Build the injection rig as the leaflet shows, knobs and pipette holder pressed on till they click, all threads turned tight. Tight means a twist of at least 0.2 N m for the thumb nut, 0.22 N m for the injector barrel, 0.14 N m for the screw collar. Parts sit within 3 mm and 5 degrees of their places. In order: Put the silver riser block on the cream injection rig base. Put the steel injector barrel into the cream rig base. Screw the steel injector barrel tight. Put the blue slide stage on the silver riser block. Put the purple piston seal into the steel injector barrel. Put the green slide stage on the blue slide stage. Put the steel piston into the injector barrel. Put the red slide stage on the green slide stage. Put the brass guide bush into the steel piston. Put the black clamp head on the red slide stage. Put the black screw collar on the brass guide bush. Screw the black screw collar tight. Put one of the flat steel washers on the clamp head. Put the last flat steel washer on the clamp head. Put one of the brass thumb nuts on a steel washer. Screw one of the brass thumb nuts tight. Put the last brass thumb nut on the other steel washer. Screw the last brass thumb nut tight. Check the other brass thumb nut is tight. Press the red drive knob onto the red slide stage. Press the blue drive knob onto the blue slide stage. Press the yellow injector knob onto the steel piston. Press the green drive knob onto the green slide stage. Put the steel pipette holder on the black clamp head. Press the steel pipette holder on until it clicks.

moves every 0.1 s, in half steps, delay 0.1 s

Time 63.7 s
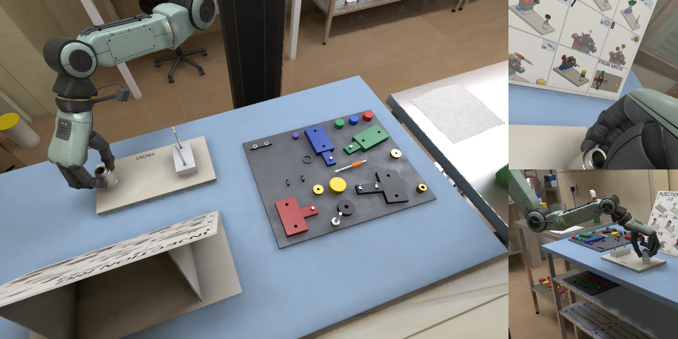C557 R404636331500600500456500410024t519534648i531576650m508578649r487552568e459591432

R502500499500560500500
R502500499502560499500
R502500499503560501500
R502500499503562501500
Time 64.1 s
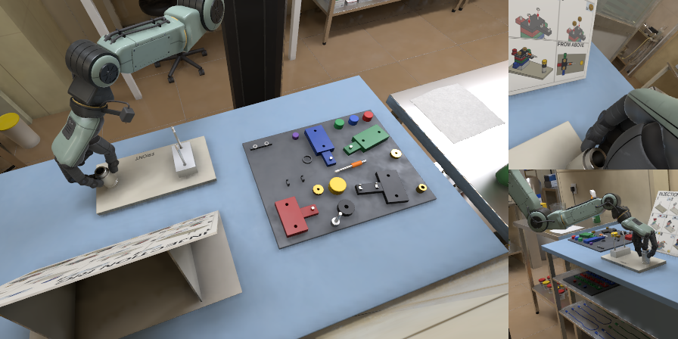C557 R404636331500600499420500440024t519534648i531577650m508578649r487552568e464591430

R502500499503564501500
R502500499503566501500
R501500497502568499500
R501500497504570498500
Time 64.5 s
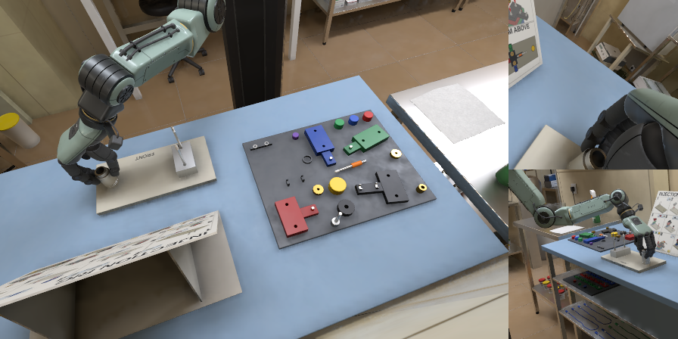C557 R404636331500600499401500486024t519534648i531576650m508578649r487552568e465587420

R501500497504570498500
R501500497502566499500
R502500499502564499500
R502498499504554498500
